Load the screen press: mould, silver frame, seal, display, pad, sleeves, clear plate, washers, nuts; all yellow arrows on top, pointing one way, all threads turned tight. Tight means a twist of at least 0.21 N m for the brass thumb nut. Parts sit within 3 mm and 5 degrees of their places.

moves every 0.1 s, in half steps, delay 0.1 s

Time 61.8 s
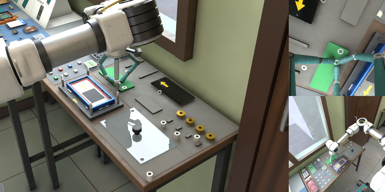C536 R479695538500600500414500449009t500490668i510506668m490505669e496589453

Rt500501499i497498498m503498498
Rt500503497i494496495m506497495
Ri493496495m507496495
Rm506497496
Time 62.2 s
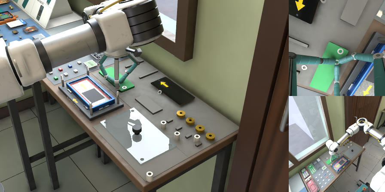C536 R479695538500600500414500449009t500490667i510506668m491505668e496589453

Ri494497497
hold
hold
R500492503
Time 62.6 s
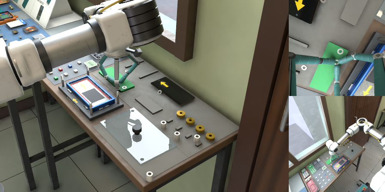C536 R479695538500600500414500449009t500490667i510506668m491506668e496589453

R503484506
R514478520501498499500
R527478535501494499500
R543482556500490500500e482508538
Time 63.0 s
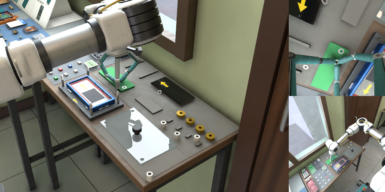C536 R480693539500600500414500448009t500490667i510506668m491506668e496589454

R554488571500488500500
R554498571500488500500
R545512559500488497500
R530522538
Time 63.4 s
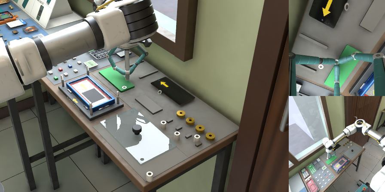C536 R489692549499600500418500443009t500490667i510506668m491506668e492593462

R518524521
R507520510
R501514504500500500500t500503499i495497498m504497498
R499508501t500501499i498499499m501499499
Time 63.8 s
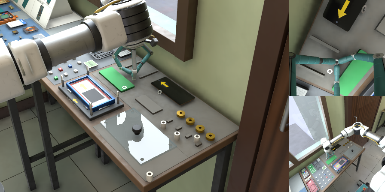C536 R492696553500600500419500441009t500490667i510506668m491506668e491596465

Rt500499500i501500500m499500500
Rt500499500i501501500m499501500
Rt500498500i502501500m498502500
Rt500494500i505503500m495503500
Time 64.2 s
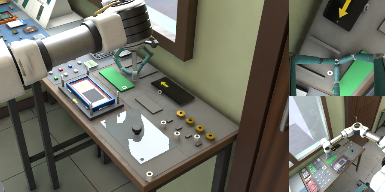C536 R492697553500600500419500441010t500489667i511506668m490506668e491597465

hold
hold
hold
hold
